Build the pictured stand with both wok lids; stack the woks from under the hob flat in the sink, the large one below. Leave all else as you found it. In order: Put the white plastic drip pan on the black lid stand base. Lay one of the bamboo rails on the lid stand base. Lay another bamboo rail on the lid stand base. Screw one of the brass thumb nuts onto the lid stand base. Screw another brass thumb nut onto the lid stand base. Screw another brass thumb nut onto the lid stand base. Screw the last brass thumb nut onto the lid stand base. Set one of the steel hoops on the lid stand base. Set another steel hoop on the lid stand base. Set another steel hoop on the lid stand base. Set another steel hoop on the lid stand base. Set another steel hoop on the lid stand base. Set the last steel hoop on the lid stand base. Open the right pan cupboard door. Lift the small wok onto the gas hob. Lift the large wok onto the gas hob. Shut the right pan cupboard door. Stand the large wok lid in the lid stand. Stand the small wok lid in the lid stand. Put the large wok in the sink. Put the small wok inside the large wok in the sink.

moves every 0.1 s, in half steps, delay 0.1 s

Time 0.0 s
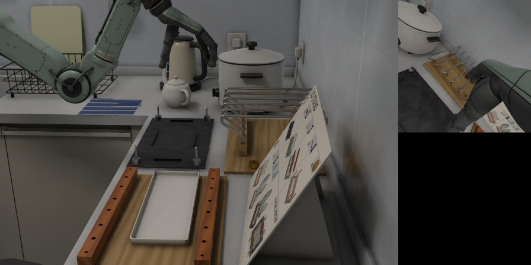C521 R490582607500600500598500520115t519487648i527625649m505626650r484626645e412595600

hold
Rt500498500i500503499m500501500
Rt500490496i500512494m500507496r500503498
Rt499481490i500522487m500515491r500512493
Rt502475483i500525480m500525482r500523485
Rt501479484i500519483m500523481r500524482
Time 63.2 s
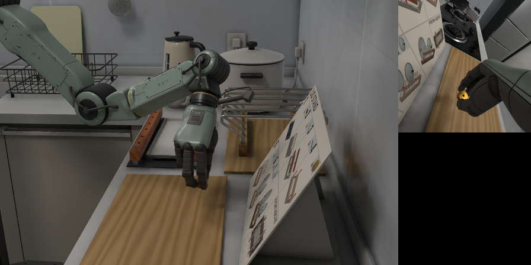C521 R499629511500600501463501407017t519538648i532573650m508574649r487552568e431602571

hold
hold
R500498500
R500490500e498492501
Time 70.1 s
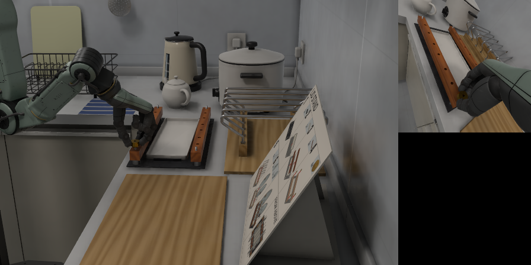C521 R453629576500600501585500552017t520538648i531574650m508574649r487552567e367616594

R498502501
R500506500500506500500
R500506500500530500500
R498502501500556500500t502517495
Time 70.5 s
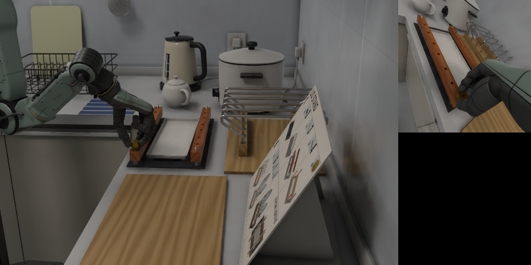C521 R453630576500600501586500551017t519538648i531574650m508574649r487552567e366616594

R498500501498564501500t502520494i498488496m500491497
R498500501498558501500t503522493i498487496m500490496
R500500500499536498500t503523492i497487495m500489495
Rt503522492
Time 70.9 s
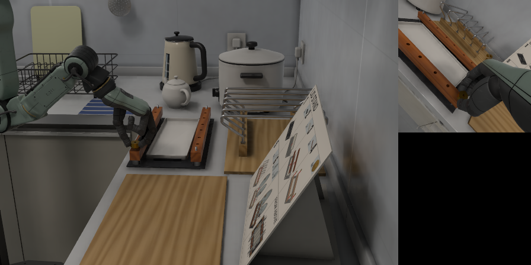C521 R453630576499600501599501511017t519538648i531573650m508574649r487552567e357616599

Rt503519494i497489496m500491496
Rt503518494
Rt502514496i499491498m500493498
R500498500500492500500t500505499i500497499m500498499
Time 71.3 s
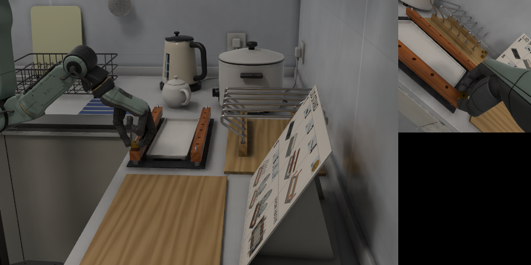C521 R453630576500600500600500505017t519538648i530574650m508574649r487552567e355616600

R500496500501484502500t499500500i500501500m500501500
R502496499501478502500
R504494499500474500500t500499500
R504494500500476500500i500501500m500501500
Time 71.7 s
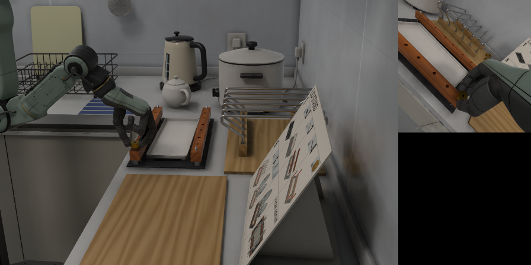C521 R453630576500600501599500516021t519536649i531575650m508576649r487552567e358616599

R505496502500480500500t500498500i500503500m500503500
R511498517t500495499i500508500m500507500r500499504
R521500533t500492499i500509500m500509500r500498506
R528500534t501493499r500499506
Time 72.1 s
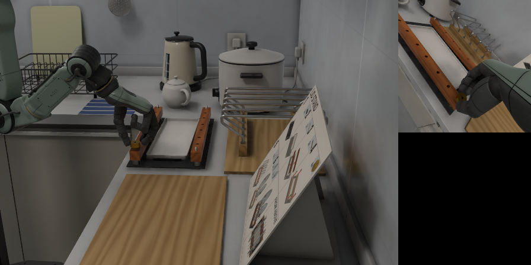C521 R455629577500600500596500529030t518530649i531579650m508579649r487551567e362616597

R533502524r500499507
R536502505t502503499r500499506
R536502488t500506500r500499505
R529500474t497507500r500499503
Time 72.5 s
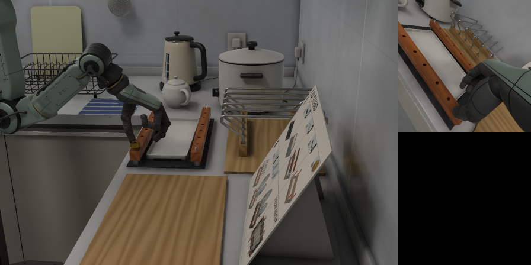C521 R461629583499600500596501529047t523519648i531585650m508586649r487549576e366616595

R515502462t492508500
R501502457t490505500
R484502459t487498500
R468502474t488493501
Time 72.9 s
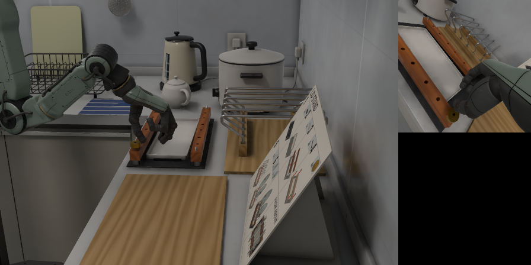C521 R465629577500600501596500529032t525535647i531585650m508586649r487548579e370616593

R458502491t490489501
R461502511t496490502
R473500523t502495501
R489500532t505499501
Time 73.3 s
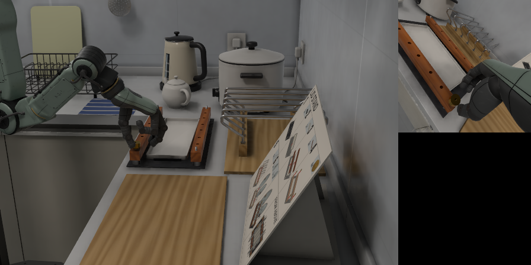C521 R458629574500600501596500529040t513527648i531585650m508586649r487548579e365616595

R502502533t505501500
R518500530t505504500
R529500521t504505499
R538500505t503507499
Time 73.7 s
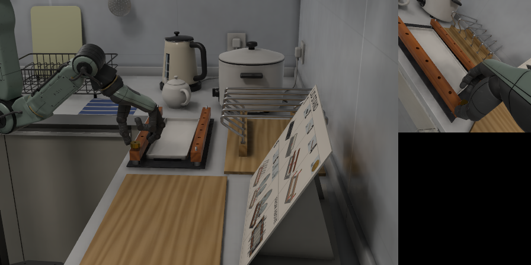C521 R457629581499600500596501529045t518522649i531585650m508586649r487548579e363616597

R538500488t500508499
R529500474t497507499
R516500464t492506499
R499500460t490501500
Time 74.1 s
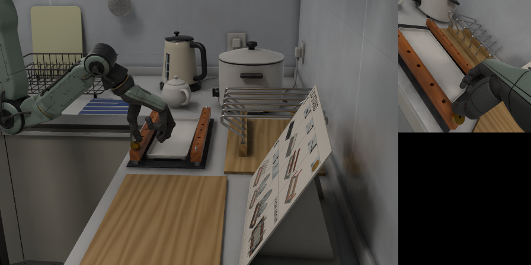C521 R464629581499600501596501529037t528530648i531585650m508586649r487548579e369616594

R483500462t491497500
R469502475t493493501
R463502493t496490501
R466500511t500493501
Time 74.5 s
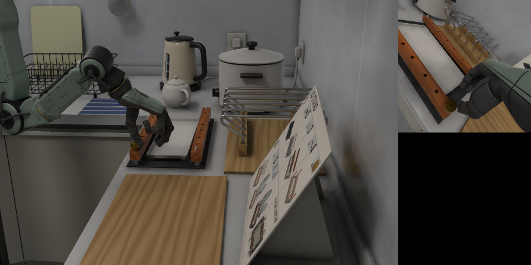C521 R462629574500600501596500529034t517532648i531585650m508586649r487548579e368616593

R473500523t503493501
R487500533t504496501
R503502535t504499501
R518500530t503501501
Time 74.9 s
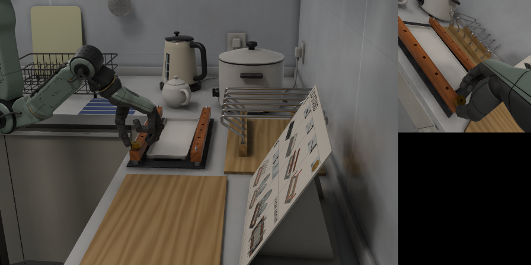C521 R456629578500600500596500529043t517523649i531585650m508586649r487548579e362616597

R531500518t503503500
R536500503t502505500
R534500489t500507499
R529500474t496508499
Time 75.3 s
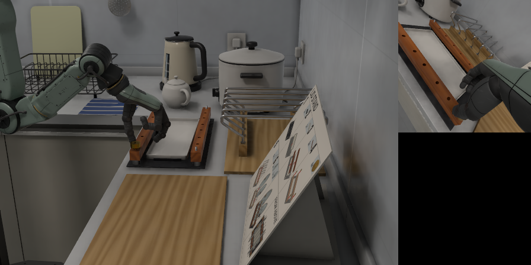C521 R461630583499600500596501529046t524521650i531585650m508586649r487548579e365616596

R518500463t492507499
R501500457499498498500t489503499
R482500460t489498499
R467502476t492493500
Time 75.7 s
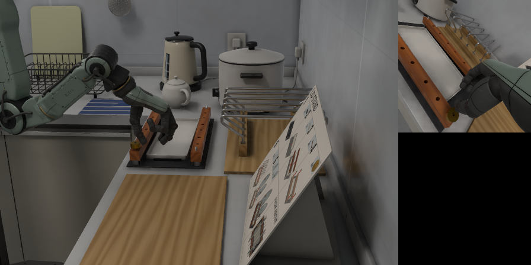C521 R465629577500600501596500529032t523535648i531585650m508586649r487548579e370616593

R461500494t495491501
R466500511t500494501
R474502523t503495501
R488502530t504498501
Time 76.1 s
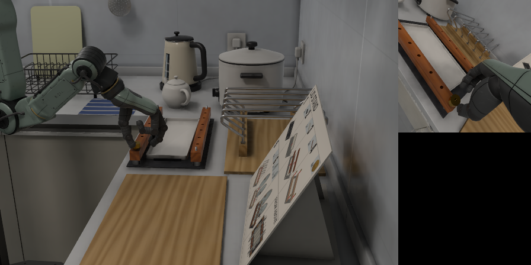C521 R458629575500600501595499530040t514527648i531585650m508586649r487548579e365616595

R502500533t505501501
R518500530t504502500
R529500521t503505500
R536500505
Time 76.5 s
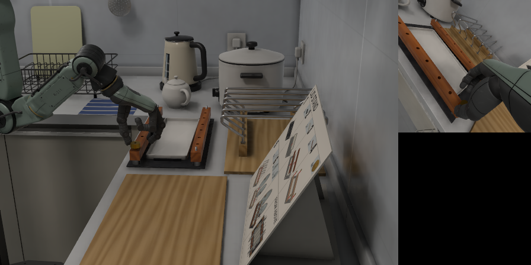C521 R457630581500600500595500530045t520522649i531585650m508586649r487548579e362616597

R537500490t500508499
R529500474t497507499
R517500461t492507498
R502500454t489502499
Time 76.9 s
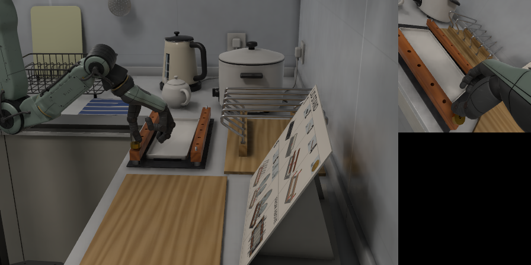C521 R464630581500600501596500530038t528529649i531585650m508586649r487548579e368616594

R488500457t491497500
R487502473t493493501
R495500491t499495501
Rt502497501
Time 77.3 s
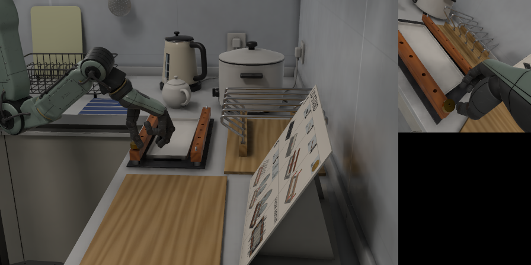C521 R464630573500600501595500530036t517530648i531585650m508586649r487548579e370616593

hold
R497500499t502501500i500498500m500499500
R479500502t501503500
R464500505t501507499i499497500m500498500r500500498
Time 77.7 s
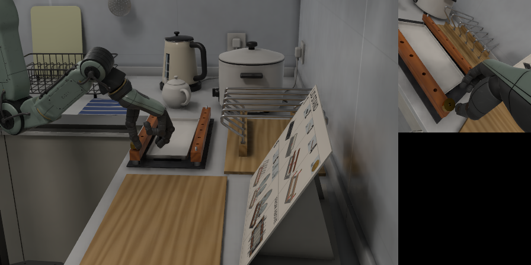C521 R463630573500600500595500530039t519527649i531585650m508586649r487548579e370616593

R463500516t501500500i500499500m500501500r500500501
R471500526i500501500m500499501r500500501
R486500535t505496501i500501500
R502502538t506499501m500499500
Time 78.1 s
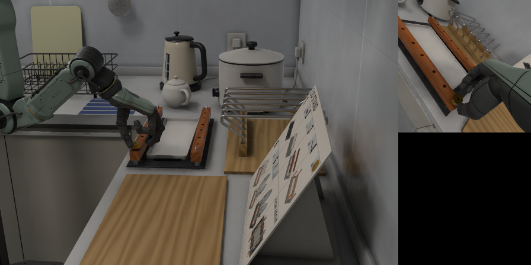C521 R456630576500600500595500530037t515529648i531583650m508585650r487548580e363616596

R519500531t506502500
R531500520
R536500503t501504499
R534500489t498504499
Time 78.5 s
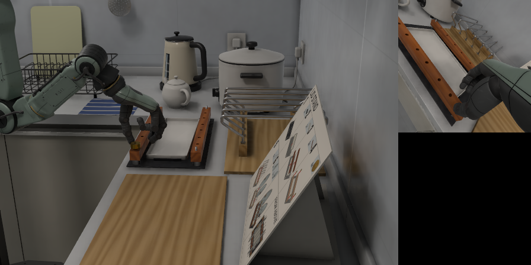C521 R459630582500600500595500530039t523526649i530584650m508584650r487548580e363616596

R525502475
R514502465t493502500
R498500460t491499500
R482500464t491495501
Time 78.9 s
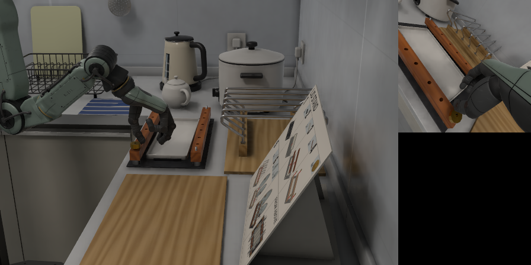C521 R465630579500600501596500530031t525534648i530584650m508584650r487548580e369616594

R468502478t492491502
R461502494t495489502
R463502510t500491501
R470502522t503493501
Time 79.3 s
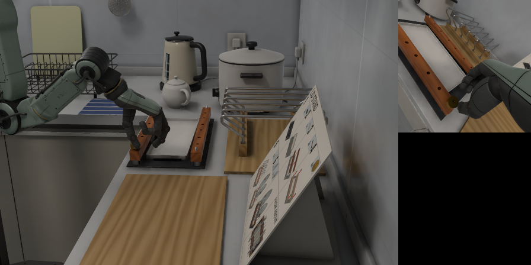C521 R460630574500600501595499530034t514531648i530584650m508584650r487548580e366616594

R486500531t504498500
R503500535t504501500
R518500530t503503500
R529500519t502505500
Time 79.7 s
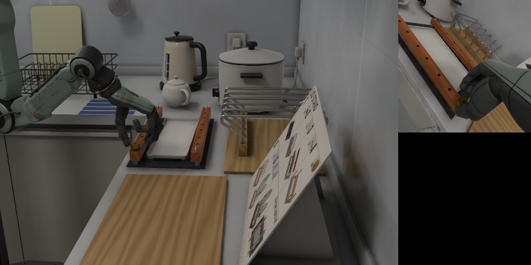C521 R456630580500600500595500530041t518524649i530584650m508584650r487548580e361616597

R536500503t501507499
R537500490t499508499
R529500474t496508499
R517498461t492507499
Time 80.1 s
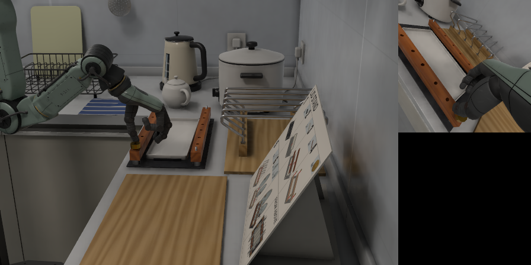C521 R462630582499600501596500530039t526526649i530584650m508584650r487548580e366616595

R502492450t490502499
R487486449t492497500
R468490467t496495500
R456494491t501496501
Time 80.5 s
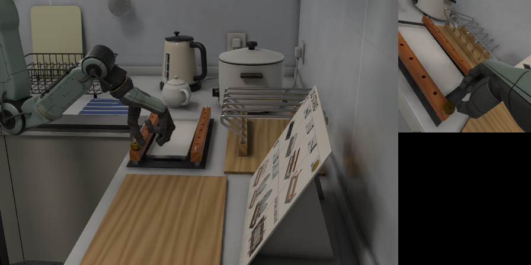C521 R464628573500600501596500530032t518533648i530584650m508584650r487548580e371616592

R454498515t503497501
R460502530
R477514524
R491524510
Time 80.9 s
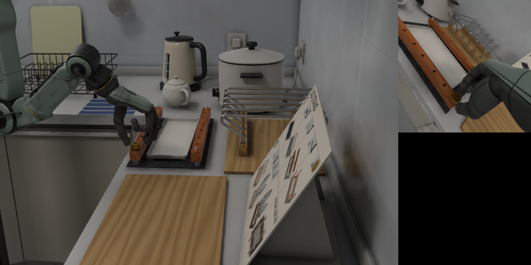C521 R454628575500600500595499530036t519529649i530584650m508584650r487548580e363616596

R498518501
R500508500
hold
hold
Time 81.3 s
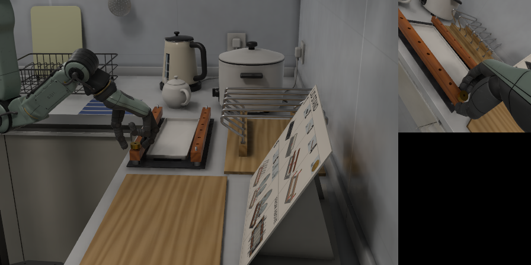C521 R453631576500600501595500530036t519529649i530584650m508584650r487548580e360616598

Rt500503500i500498500m500498500
Rt500506500i500494500m500495500
R502498499t500509500i500491500m500492500
Rt500505500i500494500m500490500
Rt500505500i500494500m500495500
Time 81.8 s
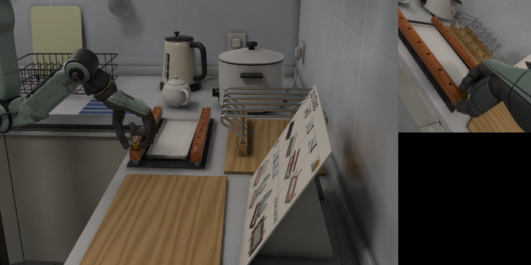C521 R453631576500600500595500530026t519534649i530578650m508579650r487548580e360616598

R500500500500506500500t500501500i500498500m500500499
R498500501500532500500t501514496i499493498m500495497r500500498
R498502501500560500500t502522493i498490496m499491496r500500496
R498500501498570501500
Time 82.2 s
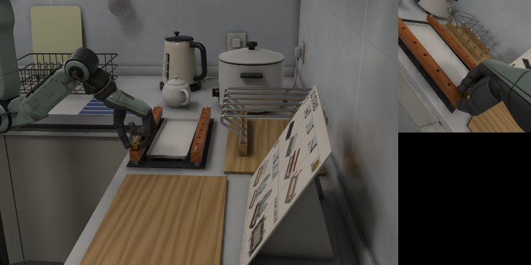C521 R453631576500600501598500520020t519536649i531575651m508576649r487548580e358616599

R500500500498568501500t503521493i498489496m499491497r500500496
R502500499500566500500t503523492i498486496m500489496r500500497
R500498500500562500500t503525491r500500497
R500498500497540499500r500501497
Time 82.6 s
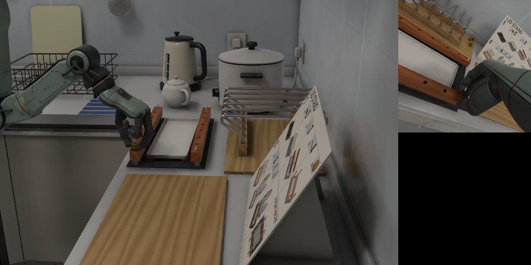C521 R453631576499600501595501468017t520538649i531575650m507574649r487548574e351616600

Rt502523491i498486495r500501497
R500498500500502500500t502521493i498488496m500491497r500501497
Rt501514496i498491497m500494498r500501497
R499498498500502500500r500501497
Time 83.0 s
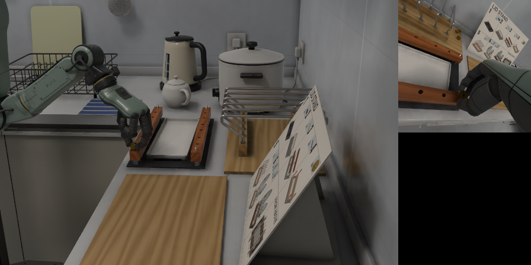C521 R453631576500600500588500452017t520539648i531574650m508575649r487549571e350616599

R499500498500518500500r500501498
R500500500500536500500t502516495r500502499
R500500500501548502500t502518494i498490497m500493497
R500500500501548502500t502520494m500492497
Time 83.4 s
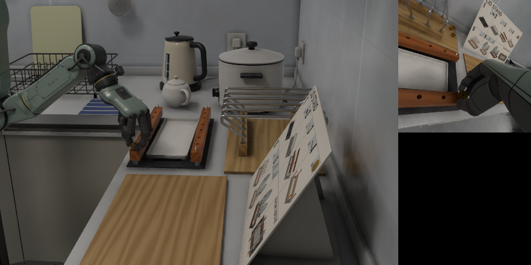C521 R453631576500600500580500440018t520538649i531575650m508575649r487551568e351616598

R500498500500532500500t502521493i498488496
hold
Rt501519494i498489497r500500499
Rt501514496i498492498m500495498
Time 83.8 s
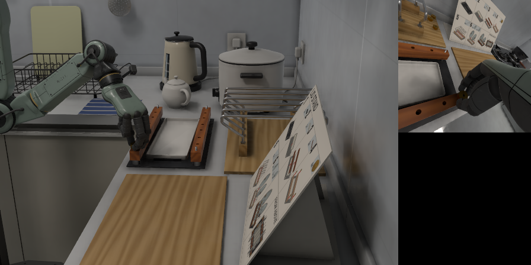C521 R453631576500600500563500423017t520538648i531575650m508575649r487552568e355616597

R499500498500504500500
R500500500501532502500i498492497
R500500500501564502500t501516495i499491497m500494498
R500500500498554501500t500518494i498489496m500493497
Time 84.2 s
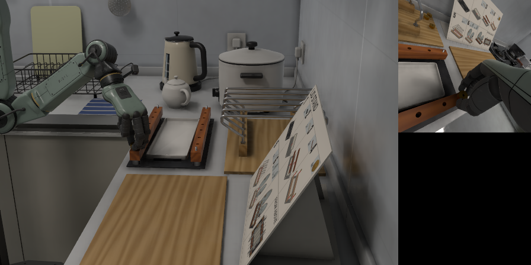C521 R453631576500600500555500417018t520538649i531575650m508575649r487552567e358616597

R500498500498524501500t501521493i498488496m500492497
Rt502522492m500491496
Rt503519494i498490497m500492497
hold
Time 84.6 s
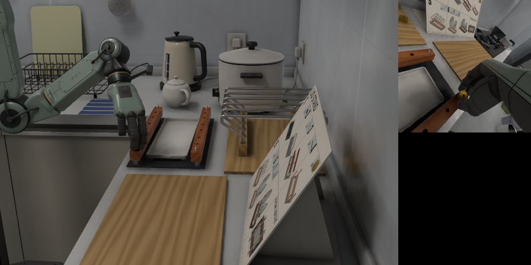C521 R454631577500600500533500406018t519538648i531574650m508575649r487552567e365616598

Rt501509498i499495499m500496499
Rt499500500i500500499m499500500
Rt500499500i500501500m500501500
hold
Rt500500499i500501500m500501500
Rt500499500i500501500m500502500
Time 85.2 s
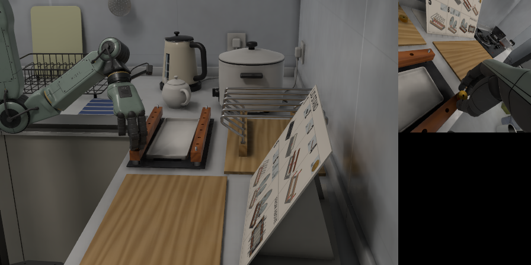C521 R454631576500600500533500406022t519536649i532577650m508576650r487552567e365616598

Rt500494500i499505500m500506500r500499502
Rt500491500i499508500m500507500r500498506
Rt501494500i499506500m500505500r500499507
Rr500499506
Rr500499506
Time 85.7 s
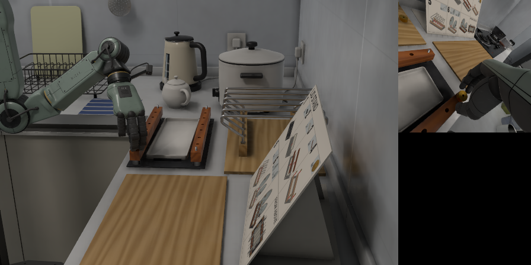C521 R454631576500600500533500406036t519528649i531584650m508583650r487550572e365616598

Rr500498505
Rr500499504
R500500500500498500500
R500502500500474500500
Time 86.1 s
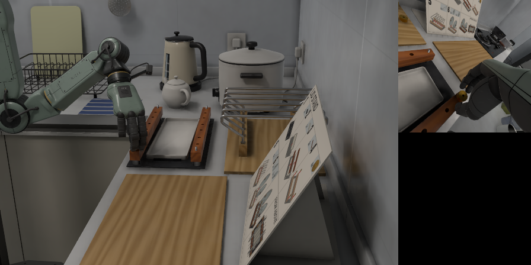C521 R454631576500600500533500406037t519528649i530584650m508584650r487549579e365616598

R497502499500442500500
R497500499502428499500
R497498499502428499500
R500498500499432498500
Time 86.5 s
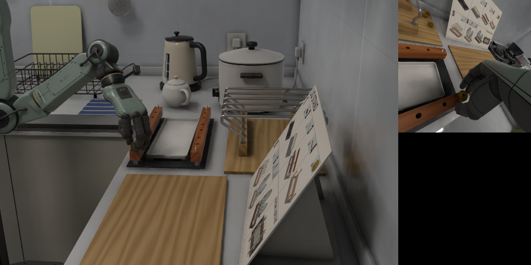C521 R453631576499600500564501423037t519528649i530584650m508584650r487549579e356616597

R500500500499436498500
R500500500502440499500
R498500501502442499500
R499498498501442497500
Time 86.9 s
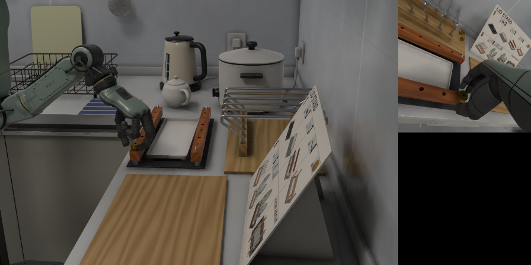C521 R453631576499600500593501463037t519528649i530584650m508584650r487549579e351616600

R499500498499440498500
R500500500500436500500
R502500499500434500500
R501500497500452500500
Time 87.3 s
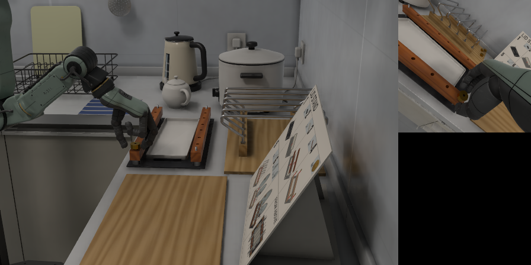C521 R453631576500600500600500509037t519528649i530584650m508584650r487549579e355616600

R499500498
hold
hold
Ri500499500
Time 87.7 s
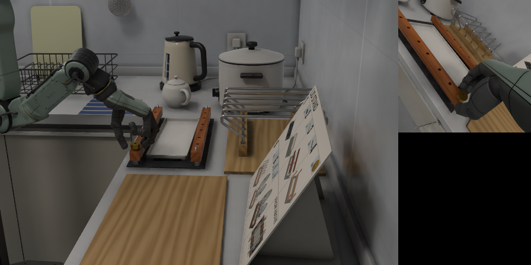C521 R453631576500600500596500529037t519528649i530584650m508584650r487549579e360616598

Rt500504500i500496500m500496500
Rt500507500i500492500m500493500
Rt500510500i500490500m500490500
Rt500509500i500494500m500495500
